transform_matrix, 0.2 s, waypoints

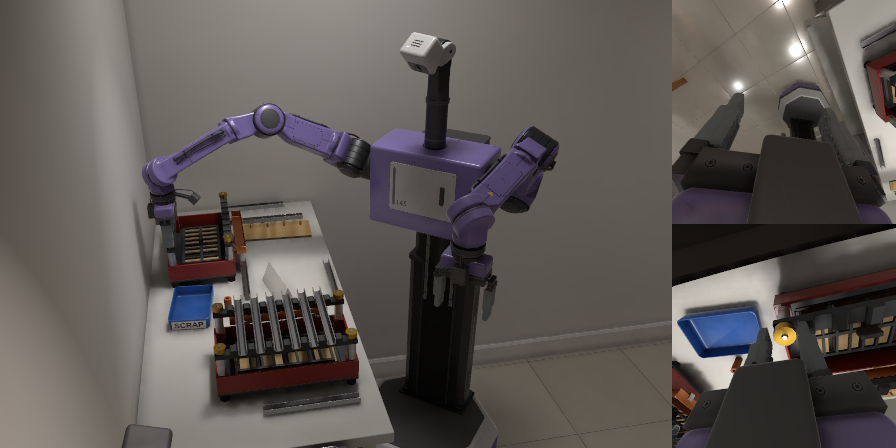R 518 -604 1036, 0 0 -100, -78 -63 0, 34. L 601 301 1161, 0 0 -100, 0 -100 0, 94. Base. Camera 1759 678 1975, -76 -45 -46, -50 86 -1
right matrix: 0.629 -0.777 -0.001 0.518 -0.777 -0.629 0.001 -0.604 -0.002 0.000 -1.000 1.036; gripper: 0.034
left matrix: 1.000 0.000 -0.001 0.601 0.000 -1.000 0.000 0.301 -0.001 0.000 -1.000 1.161; gripper: 0.094
base: 0.000 0.000 0.000

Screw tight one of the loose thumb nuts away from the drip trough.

right matrix: 0.956 -0.293 -0.002 0.518 -0.293 -0.956 0.000 -0.604 -0.002 0.001 -1.000 1.036
left matrix: 1.000 0.000 -0.001 0.601 0.000 -1.000 0.001 0.301 -0.001 -0.001 -1.000 1.162
